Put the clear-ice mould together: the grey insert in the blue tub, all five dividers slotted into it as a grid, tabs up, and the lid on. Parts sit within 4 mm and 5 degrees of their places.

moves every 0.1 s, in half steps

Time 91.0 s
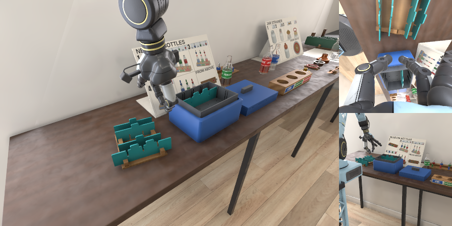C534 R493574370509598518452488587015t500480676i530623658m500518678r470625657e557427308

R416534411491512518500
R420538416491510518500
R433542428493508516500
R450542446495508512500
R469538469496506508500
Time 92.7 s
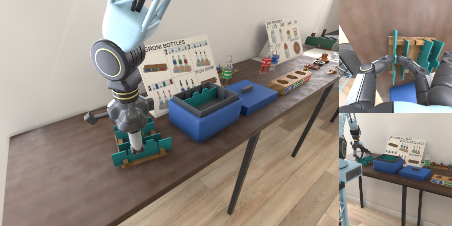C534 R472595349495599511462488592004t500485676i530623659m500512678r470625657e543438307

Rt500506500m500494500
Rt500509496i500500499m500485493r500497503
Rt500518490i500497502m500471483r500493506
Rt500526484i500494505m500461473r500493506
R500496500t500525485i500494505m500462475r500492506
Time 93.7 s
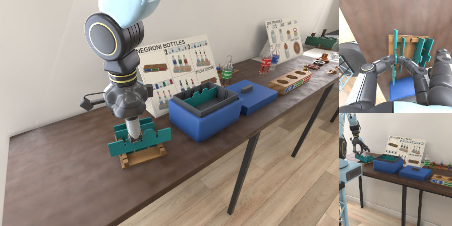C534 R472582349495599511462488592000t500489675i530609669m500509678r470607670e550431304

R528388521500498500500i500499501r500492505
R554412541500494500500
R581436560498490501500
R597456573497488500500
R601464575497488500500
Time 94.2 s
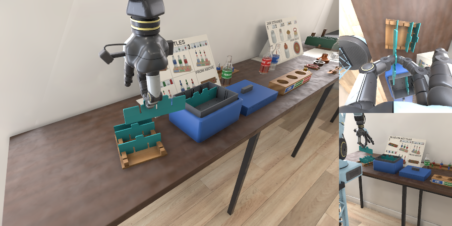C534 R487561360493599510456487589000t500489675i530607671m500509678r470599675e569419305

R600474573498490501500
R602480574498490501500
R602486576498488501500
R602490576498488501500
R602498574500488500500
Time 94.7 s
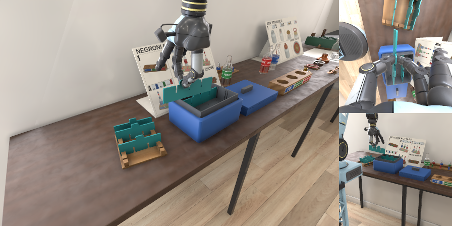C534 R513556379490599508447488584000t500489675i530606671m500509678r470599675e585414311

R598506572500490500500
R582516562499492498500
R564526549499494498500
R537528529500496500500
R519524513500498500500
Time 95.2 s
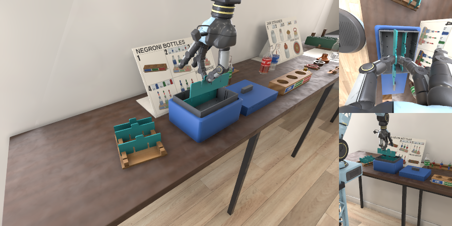C534 R532561393489599507442488580000t500489675i530606671m500509678r470599675e593415319

R505514503
hold
R500500500
hold
hold
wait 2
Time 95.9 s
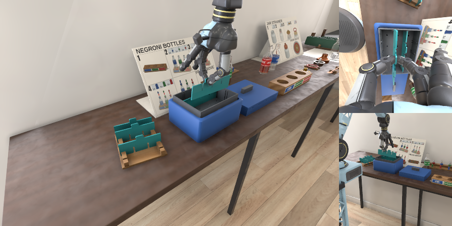C534 R533563393489599507441488580000t500489675i530606671m500509678r470599675e592415320

R500508500501498502500
R500516500
R501518502501498502500
R501514502
R504510502
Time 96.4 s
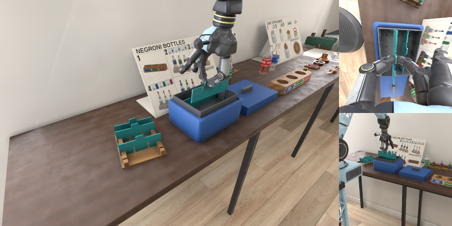C534 R533566393488599507440487579000t500489675i530606671m500509678r470599675e592416322

R505510503502500499500
R503512503503500497500
R499516498505500496500
R495516497503500495500
R493514495503500495500
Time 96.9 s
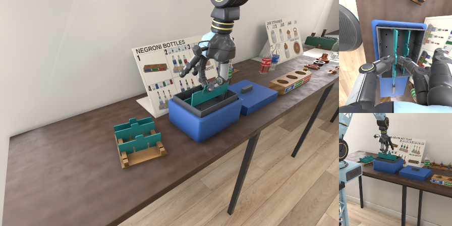C534 R533569393491599510440487579000t500489675i530606671m500509678r470599675e589417323

R495508497
hold
hold
R500520500502500499500
R500538500
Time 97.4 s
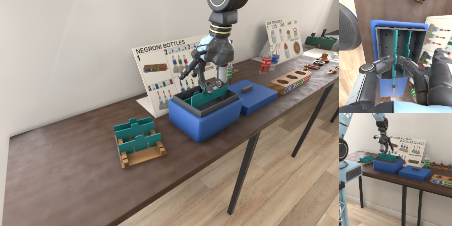C534 R532573393492599511440487579000t500489675i530606671m500509678r470599675e587418323

R502550499
R501544502t500519491i500501499m500469483
R503532500t500507497m500489495
R500518500t500499500i500501500m500500501
R500506500m500501500
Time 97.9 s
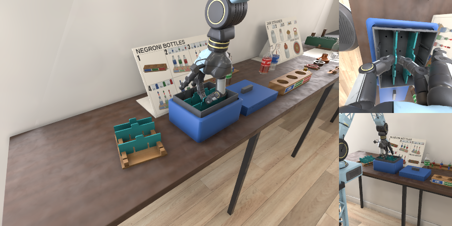C534 R533581393493599511440487579000t500487676i530605673m500511679r470599675e583422328

hold
Rt500500499m500500499
Rt500497499i500499501m500502499
Rt500493500i500506496m500506499r500508495
Rt500492500i500512491m500507499r500515491
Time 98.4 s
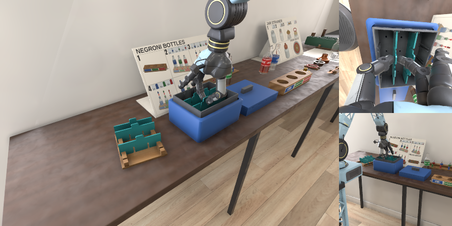C534 R532581393492599511440487579009t500483675i530609670m500515678r470603673e582422328

Rt500495500i500508494m500504500r500516490
Ri500513490r500513490
R500486500t500500501i500511491r500508493
R500466500r500508493
R489444496500502500500r500510491
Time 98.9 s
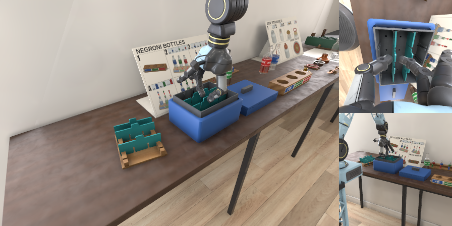C534 R532577393492599511440487579015t500480676i530619662m500518678r470618663e584421326

R471432490500504500500i500505496e514478467
R434452480499508498500r500505496
R398486468499512498500i500504496r500505496
R373516460497514500500i500502498
R367524459500514500500
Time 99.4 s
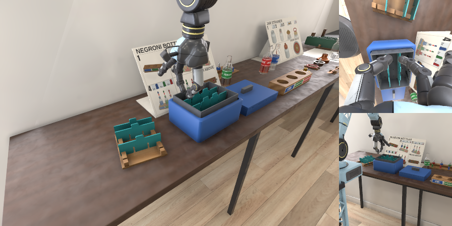C534 R510571386494599511448488584015t500480676i530624658m500518678r470624658e577421320

R374524461500514500500
R373528460500514500500
R374534461498514501500
R378540463500514503500
R395544467501512502500
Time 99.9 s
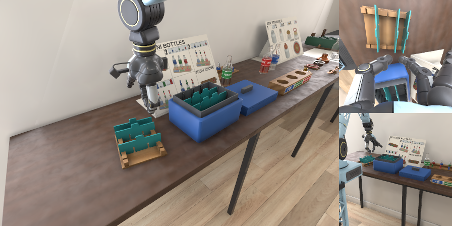C534 R479579377496599510459489590015t500480676i530624657m500518678r470623658e554433318

R415548472501510502500
R445544483
R474534493500502503500
R493520498
hold
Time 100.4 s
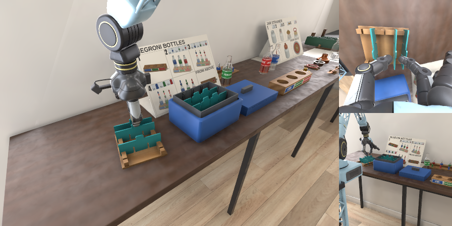C534 R469588374496599511462489592015t500480676i530624657m500518678r470623658e543442317

hold
hold
hold
hold
R500516503
R499530506502500499500t500503499m500499500
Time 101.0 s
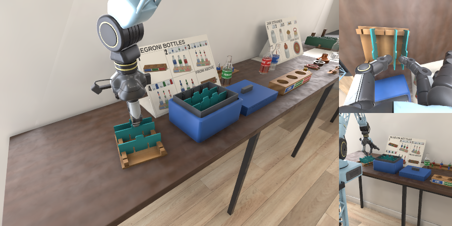C534 R469589374495599511462488592015t500480676i530624657m500518678r470623658e543442317

R501538504t500506499m500496500
R500530500t500506500
R500516500t500505500m500496500
Rt500504500m500496500
Rt500505500m500496500
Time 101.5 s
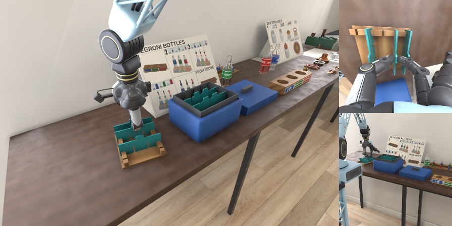C534 R468595374496599511462488592003t500486676i530624657m500513678r470623658e540446318

Rt500505500m500496500
Rt500504498m500493497r500501499
Rt500513493i500494505m500478489r500498502
R501496502t500522487i500493506m500465479r500494505
R501480502t500524486i500492506m500463477r500491507
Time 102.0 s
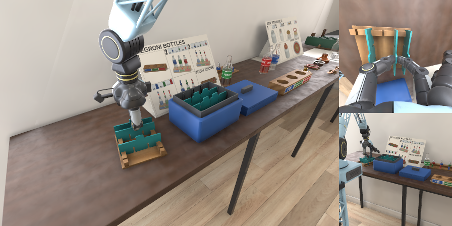C534 R469595374496599511462488592000t500490675i530620661m500511677r470621661e540446318

R503456500t500524487i500492506m500462477r500491507
R502420499i500492506r500492506
R507392502500504500500i500492505r500492505
R530386514498516501500i500492505r500493504
R560396528498530501500i500492505r500494503
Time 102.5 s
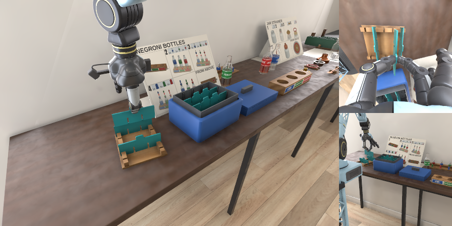C534 R471575375496599512466488593000t500490675i530608669m500510677r470607670e549435314

R588418541498542501500i500492505r500493504
R602436545498550501500i500492505r500493504
R612454550498556501500i500494503r500493503
R616464555498558501500
R618474558500560503500r500497501
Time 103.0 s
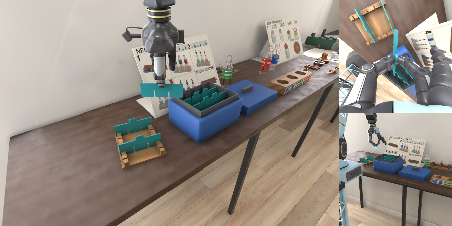C534 R496559387498599512509488599000t500490675i530597676m500510677r470597675e563423310

R618480555501560502500i500498500r500498501
R620486554501560502500
R618492555501560502500
R620504557501558502500
R614512553500556500500
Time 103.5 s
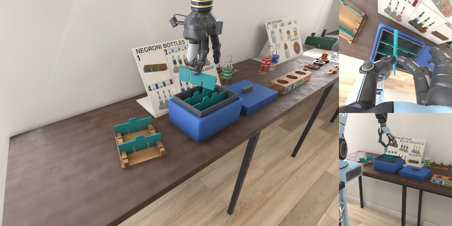C534 R527556401502599513559488580000t500490675i530595676m500510677r470595676e572419311

R597522545500550500500
R576528536502538499500
R546530521502524499500
R523526509502512499500
R508514504
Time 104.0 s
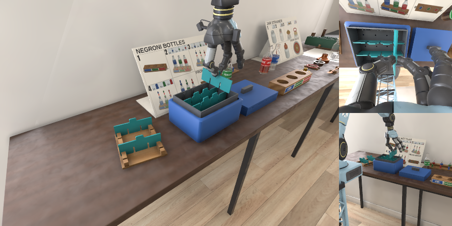C534 R544563409506599512580489559000t500490675i530595676m500510677r470595676e571421316

R503506500
R500500500
hold
hold
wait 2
R496504495503498500500
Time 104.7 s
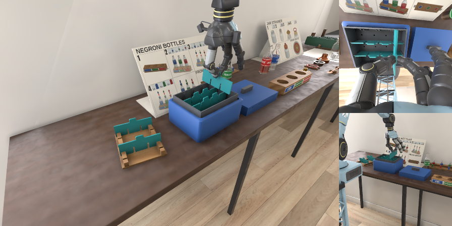C534 R544563409506599512580488559000t500490675i530595676m500510677r470595676e571422316

R494508492504498502500
R494512492
R499512498
R503512497
R505508496499500498500
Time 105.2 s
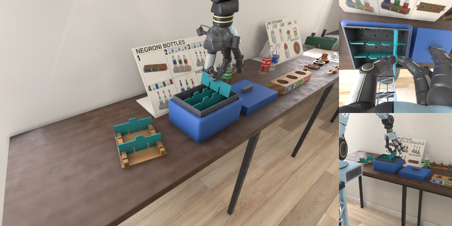C534 R543566407505599514579487559000t500490675i530595676m500510677r470595676e570422315

R503510497497500497500
R497514503495500497500
R495516507493500495500
R495510507493500495500
R497506503
